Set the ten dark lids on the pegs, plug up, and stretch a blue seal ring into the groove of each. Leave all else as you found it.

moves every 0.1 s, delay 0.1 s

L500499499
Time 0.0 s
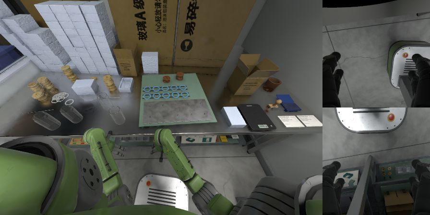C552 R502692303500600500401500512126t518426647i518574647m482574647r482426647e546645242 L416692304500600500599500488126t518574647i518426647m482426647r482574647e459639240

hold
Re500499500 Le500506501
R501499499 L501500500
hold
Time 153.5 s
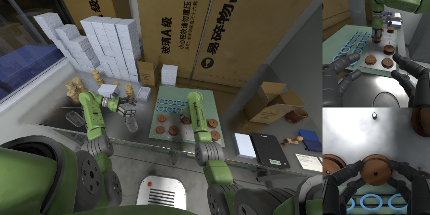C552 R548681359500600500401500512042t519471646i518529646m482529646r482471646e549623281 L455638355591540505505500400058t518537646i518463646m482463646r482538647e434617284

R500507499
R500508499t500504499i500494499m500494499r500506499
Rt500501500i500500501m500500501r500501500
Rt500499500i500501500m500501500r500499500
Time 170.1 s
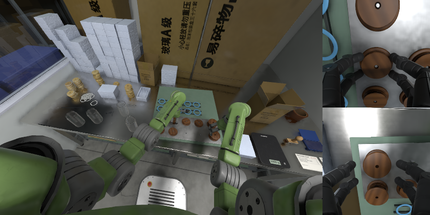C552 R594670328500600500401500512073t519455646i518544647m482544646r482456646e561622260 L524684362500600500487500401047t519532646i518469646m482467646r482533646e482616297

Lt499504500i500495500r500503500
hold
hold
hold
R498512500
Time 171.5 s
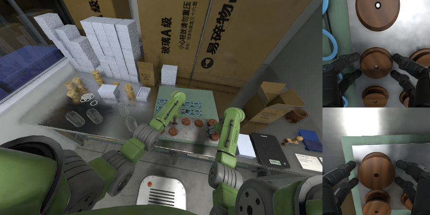C552 R594681329500600501401500513072t519456646i518544647m482544646r482456646e560627259 L524684362500600500487500401058t518537646i518463646m482463646r482537646e482616297

Rt500512500i500488500m500488500r500512500
Rt500511500i500488500m500489500r500511500
Rt500501500i500498500m500497500r500502500
R499499499t500502499i500495498m500494498r500505499
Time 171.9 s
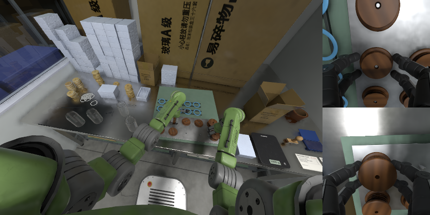C552 R594681329500600501401500513048t518468646i518532647m482532647r482469646e560627259 L524684362500600500487500401058t518537646i518463646m482463646r482537646e482616297

Rt500505498i500492497m500489497r500508498
Ri500492498m500490498
Rt500510498i500489498m500487497r500513497
Rm500488498
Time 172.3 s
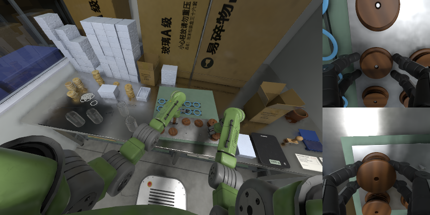C552 R594681329500600501401500513044t518470646i518529645m482530646r482470646e560627259 L524684362500600500487500401058t518537646i518463646m482463646r482537646e482616297

hold
Rm500487498
Rt500507499m500486497
hold
hold
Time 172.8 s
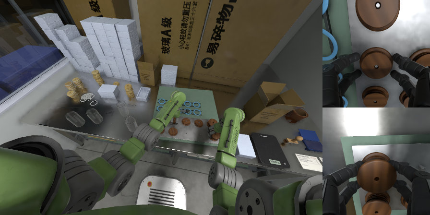C552 R594681329500600501401500513042t519471646i518529646m482530646r482471646e560627259 L524684362500600500487500401058t518537646i518463646m482463646r482537646e482616297

R498499499
hold
hold
hold
R495484501500500503500 L499483499500500499500
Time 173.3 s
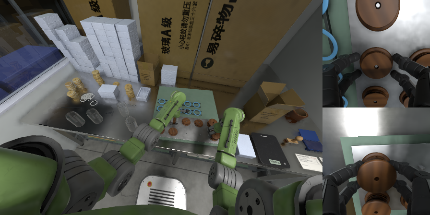C552 R593681329500600501401500513042t519471646i518529646m482530646r482471646e560627259 L524684362500600500487500401058t518537646i518463646m482463646r482537646e482616297

R489469504501500506500 L498466499500500497500m500499500
R477465509502500514500 L494458499499500490500
R464471512503500521500 L488462498498500483500
R458474515503499526500 L485468498497500477500
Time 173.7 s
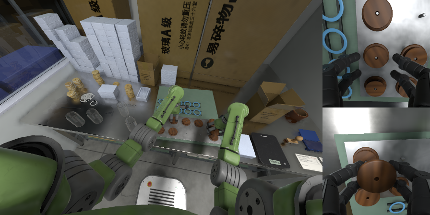C552 R586671332487599502402486513042t519471646i518529646m482530646r482471646e561622261 L523671362509600499487501401058t518537646i518463646m482463646r482537646e479614296

R457475516503500527500 L484473498496500474500
R458476517503500527500 L484476498495500472500
R458477516504500527500 L484477498495500472500e472508496
R457476516504500527500 L485477498496500472500
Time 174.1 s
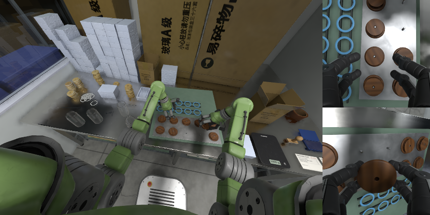C552 R568661338452587506413451511042t519471646i518529646m482530646r482471646e564613265 L518660361545589495488500401058t518537646i518463646m482463646r482537646e467615292

R457477516504500528500 L485478498496501472500
R457476516504500528500 L485478498496501471500
R457477516504500527500 L485478498496500471500
R456478516504500527500 L486479498496500472500
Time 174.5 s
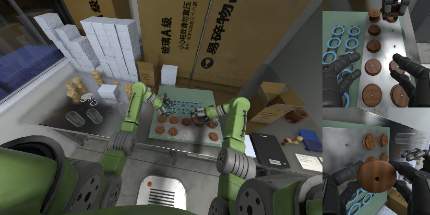C552 R550650345423563510438422508042t519471646i518529646m482530646r482471646e565610269 L513650361576565490487500401058t518537646i518463646m482463646r482537646e457618290

R456478516504500527500 L486479498496500472500
R457478517504501527500 L486479498496500472500
R456478517504501528500 L486479497496500472500
R456478516504500528500 L487479497496501472500
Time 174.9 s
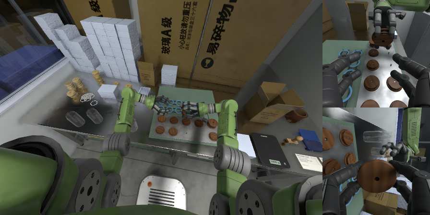C552 R532640352405530512471405504042t519471646i518529646m482530646r482471646e564612272 L508640360595530488488500401058t518537646i518463646m482463646r482537646e451620290

R458480515503500526500 L488480498496501473500
R473487510502501516500 L492487499498500482500
R490495503501501507500
hold
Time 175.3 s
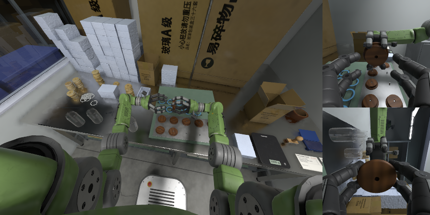C552 R518633357401501513499400500042t519471646i518529646m482530646r482471646e561615276 L504633359599500487487501401058t518537646i518463646m482463646r482537646e448621291

hold
hold
hold
R500500500
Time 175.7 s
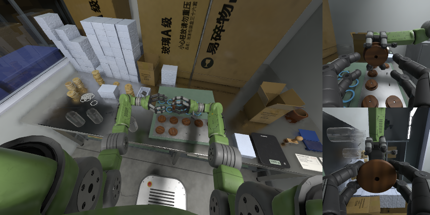C552 R518633358401500513500400500042t519471646i518529646m482530646r482471646e560615277 L504633359599500487487501401058t518537646i518463646m482463646r482537646e448621291

hold
R500500499
hold
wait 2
L513500498499499499500
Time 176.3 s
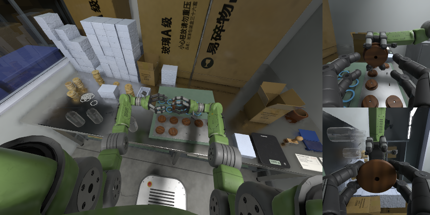C552 R518633358401500513500400500042t519471646i518529646m482530646r482471646e560615277 L504633359599500487487501401058t518537646i518463646m482463646r482537646e448621291

L526500496
L529500495
L523498496
L513499497
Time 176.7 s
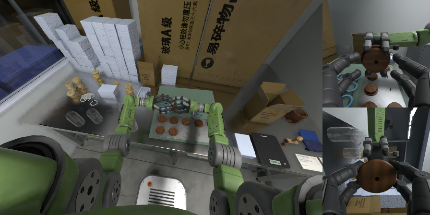C552 R518633358401500513500400500042t519471646i518529646m482530646r482471646e561615277 L512633359599499488488500401058t518537646i518463646m482463646r482537646e451622289

hold
hold
Lt500498500i500502500m500503500r500497500
Lt500492500i500508500m500508500r500492500
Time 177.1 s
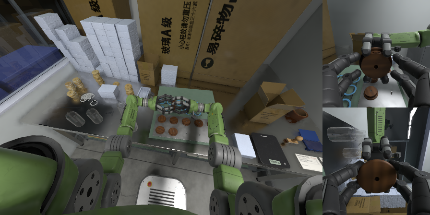C552 R518633358401500513500400500042t519471646i518529646m482530646r482471646e560615277 L515633358599499488488500401058t518537646i518463646m482463646r482537646e452623289

Ri501490499m501486497r501511498 Lt500499500i500501500m500502500r500498500
Lt500496499i500507499m500507499r500493499
Lt500498500i500501500m500502500r500498500
Lt500496500i500504500m500505500r500495500
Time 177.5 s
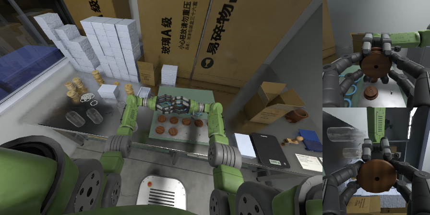C552 R518633358401500513500400500042t519471646i518529646m482530646r482471646e560615277 L515633358599499488488500401050t518533646i518467646m482467646r482532646e452623289

L500499499t500496501i500504501m500499500r500501500
Ri501490498m501487497r501512498 Lt500496501m500499500r500501500
Ri501490498m501487497r501511498 Lt500499500i500502500m500503500r500497500
Ri501490498m501486497r501511498 Lt500495498i500508498m500510498r500490498
Rt499508498i501490497m501487496r501511497 Lt500491497i500514496m500516496r500484496
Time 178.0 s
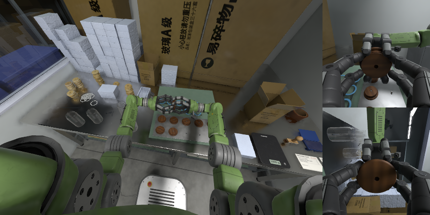C552 R518633358401500513500400500042t519471646i518529646m482530646r482471646e561615277 L515633358599499488488500401044t518530647i518470647m482469647r482531647e452623289

Ri501490497m501487496r501511497 Lt500490497i500515496m500515496r500484496
Ri501490498m501487497r501511498
Ri501489498m501487497r501511498 Lm500514497
Ri501489498m501487497r501511498
Ri501489498m501486497r501511498
Ri501489498m501486497r501511498
Rt500506499i501492499m501490498r501508499
Rt500502500i500497500m500496500r500503500
Rt500499500i500501500m500501500r500499500
Rt500499500i500501500m500501500r500499500
Rt500498500i500502500m500502500r500498500
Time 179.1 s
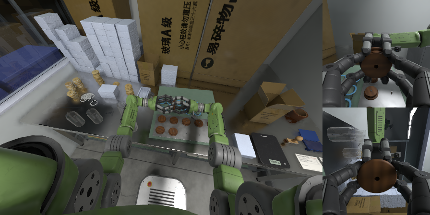C552 R518633358401500513500400500046t519469646i518531647m482532646r482470646e560615277 L515633358599499488488500401040t518528646i518472646m482470646r482529646e452623289

Rt500498500i500502500m500502500r500498500
Rt500494500i500506500m500505500r500493500
Rt500488500i500513500m500511500r500488500
Rt500489500m500511500r500488500
Ri500508500
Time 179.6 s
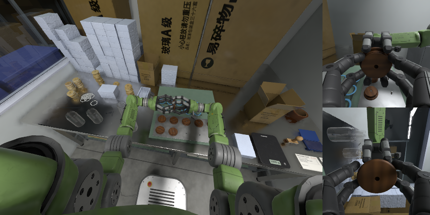C552 R518633358401500513500400500063t519461646i518540647m482539647r482462646e560615277 L515633358599499488488500401040t518528646i518472646m482470646r482529646e452623289

Ri500503500
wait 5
R500499498
hold
hold
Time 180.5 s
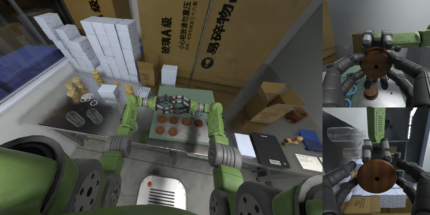C552 R518633358401500513500400500072t519456646i518544647m482544646r482456646e560615277 L515633358599499488488500401040t518528646i518472646m482470646r482529646e452623289

R500499499
hold
R503499498
R518499496500500499500
R536500494500500497500
R546504494499500491500
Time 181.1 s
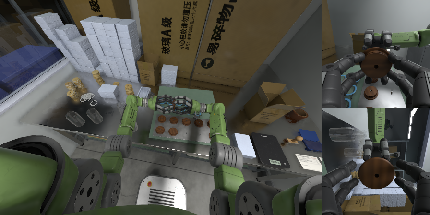C552 R523633357401501513499400500072t519456646i518544647m482544646r482456646e562615277 L515633358599499488488500401040t518528646i518472646m482470646r482529646e452623289

R548509495498500484500 L501501498500500502500
R547513496497500477500 L505509493501500511500
R545515496496500473500 L509517488503500520500
R543515495496500472500 L511521485504500526500
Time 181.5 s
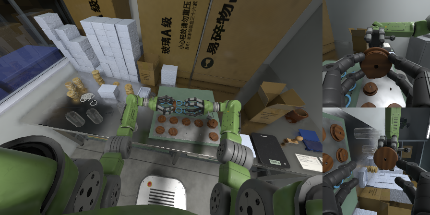C552 R543638355404526513475403503072t519456646i518544647m482544646r482456646e569612278 L517636357599509488488499401040t518528646i518472646m482470646r482529646e452623287

R543515495496500472500 L512522485504500527500
R543515496496500471500 L512523485503500528500
R542516497496500471500 L512523486503500527500
R542517497496500471500 L512522487504501527500
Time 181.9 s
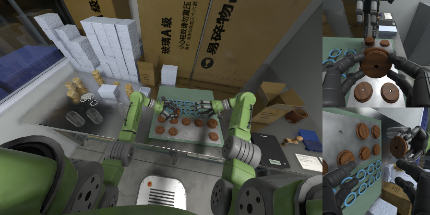C552 R561646354422562511439421508072t519456646i518544647m482544646r482456646e573607279 L522647351588546490489500401040t518528646i518472646m482470646r482529646e455622282

R541517497496499472500 L512523486504501527500
R541516497497500472500 L513523485503500528500
R540517497497500472500 L513524485503500528500
R540517497496500471500 L513523486504500527500
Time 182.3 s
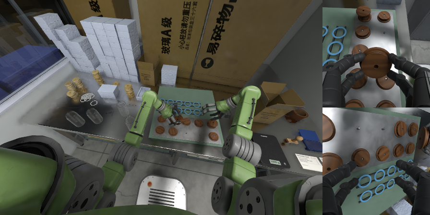C552 R580654353452587507414451512072t519456646i518544647m482545646r482456646e574607281 L526658345563577492488499401040t518528646i518472646m482470646r482529646e461621278

R540517497496500471500 L513524486504500527500
R540518497497500471500 L513524486504500527500
R537518497497499473500 L513524486503500527500
R523511498498499482500 L513524485503501527500
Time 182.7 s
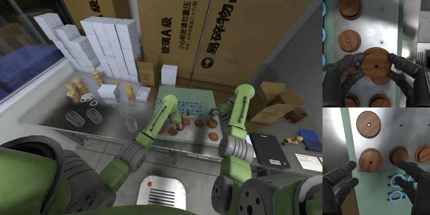C552 R599662352489599502401489513072t519456646i518544647m482545646r482456646e572613282 L531669340529596496488500401040t518528646i518472646m482470646r482529646e469619278

L512523486504501525500
R499500499500500498500 L507513491503500516500
L502504496
hold
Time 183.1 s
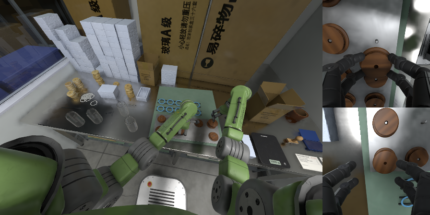C552 R603664351500600500401500513072t519456646i518544647m482545646r482456646e570616282 L534676336500600500487500401040t518528646i518472646m482470646r482529646e480616280

L498499499
L498499499500500500500
hold
hold
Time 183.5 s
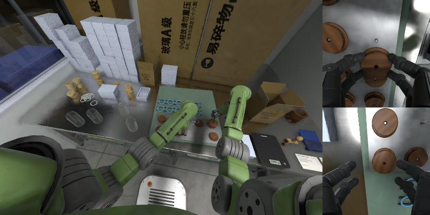C552 R603664351501600500401501513072t519456646i518544647m482545646r482456646e571616282 L535676336500600500487500401040t518528646i518472646m482470646r482529646e481616280

R499499500
R498499500
hold
hold
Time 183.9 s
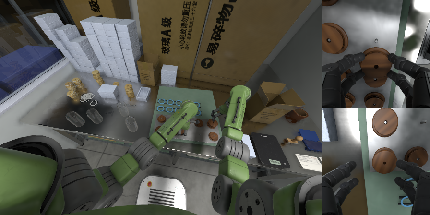C552 R603664352500600500401500513072t519456646i518544647m482545646r482456646e570616283 L534676336500600500487500401040t518528646i518472646m482470646r482529646e481616280

hold
L509501498
L518502497
L523503496
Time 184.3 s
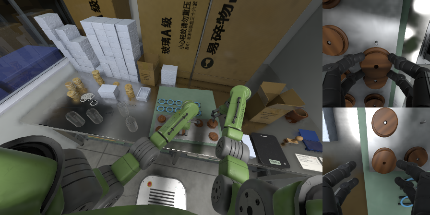C552 R603664352501600500401501513072t519456646i518544647m482545646r482456646e571616283 L537677336500600500488500401040t518528646i518472646m482470646r482529646e482616281

L521503496501500499500
L514502497
L507501498
L502502499
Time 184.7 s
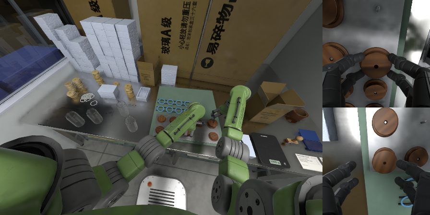C552 R602664352500600500401500513072t519456646i518544647m482545646r482456646e570616282 L544678335500600500488500401040t518528646i518472646m482470646r482529646e487614282

L499505499
L498507499
L499506499
L499503500
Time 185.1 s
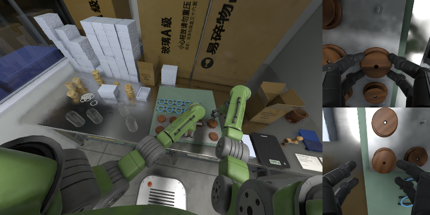C552 R603664352500600500401500513072t519456646i518544647m482545646r482456646e570616283 L545681335500600500487500401040t518528646i518472646m482470646r482529646e488615282

hold
hold
Re500499501 L499504499e501505501
L499508499t500493498i501510497m501510498r501489498
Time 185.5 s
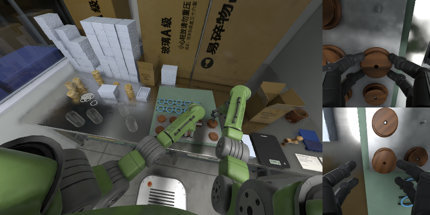C552 R603664352500600500401500513072t519456646i518544647m482545646r482456646e570616283 L545681335500600500487500401040t518528646i518472646m482471646r482529646e487615282

L499507499t500498499i500504499m500503499r500496499
Lt500501500i500499500m500499500r500501500
Lt500501500i500499500m500499500r500501500
Lt500502500i500498500m500498500r500502500
Lt500502500i500498500m500498500r500502500
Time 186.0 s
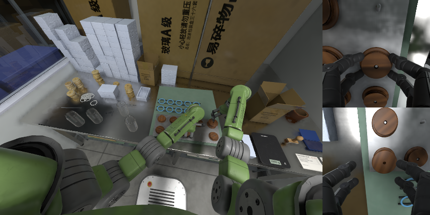C552 R603664352500600500401500513072t519456646i518544647m482545646r482456646e570615283 L545683335500600500488500401043t519530646i518470646m482469646r482531646e488616282

Lt500506500i500494500m500495500r500506500
hold
hold
Lt500502501
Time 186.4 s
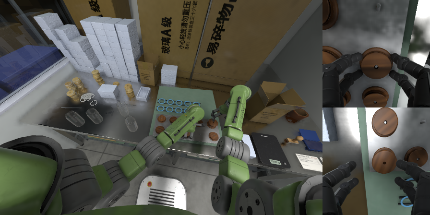C552 R603664352500600500401500513072t519456646i518544647m482545646r482456646e570615282 L545683335500600500488500401052t519535646i518466646m482465646r482535646e487616282

hold
Li500499501
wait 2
R487511500
R478520502
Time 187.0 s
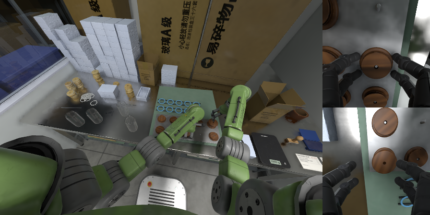C552 R602664352501600500401500513072t519456646i518544647m482545646r482456646e570615282 L545683335500600500488500401057t519537647i518463647m482464646r482537646e487617282

R482517501
hold
R498500499
hold
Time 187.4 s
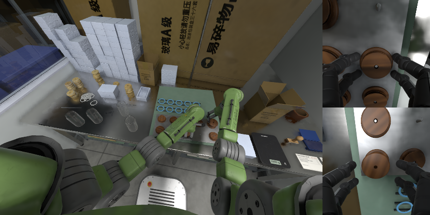C552 R597670352501600500401501513072t519456646i518544647m482545646r482456646e568619281 L545683335500600500488500401057t519537647i518463647m482464646r482537646e488616282

R499501499
R500511501
R500521502500500501500
R500524502
